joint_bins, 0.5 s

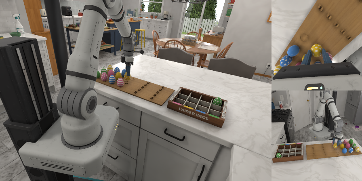R joints -80 24 106 0 51 58, 145 498 80, 0 0 -100, 37 -93 0, 36. Torso joints 508. Base. Camera 322 -434 475, -11 87 -48, 99 15 6

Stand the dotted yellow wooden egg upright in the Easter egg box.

172 125 124 128 135 85 78 128 128 128 128
